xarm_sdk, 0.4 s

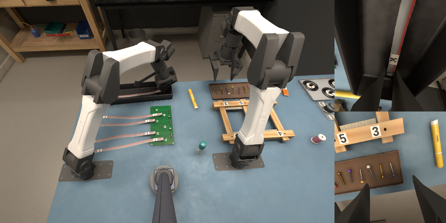R 399 -295 118, -4 2 -100, -1 100 2, 75. L 436 -15 20, 2 -34 -94, 100 7 0, 17. Camera -91 -5 632, 54 -4 -84, -7 -100 0
right.set_servo_cartesian([398.5, -294.9, 117.9, 178.9, -2.5, -179.3])
right.set_gripper_position(850)
left.set_servo_cartesian([436.1, -15.5, 19.5, -180.0, 20.2, 93.8])
left.set_gripper_position(188)

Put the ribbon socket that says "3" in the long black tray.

right.set_servo_cartesian([398.6, -294.9, 117.9, 178.9, -2.5, -179.3])
right.set_gripper_position(343)
left.set_servo_cartesian([436.3, -15.7, 19.2, -180.0, 20.2, 93.8])
left.set_gripper_position(358)
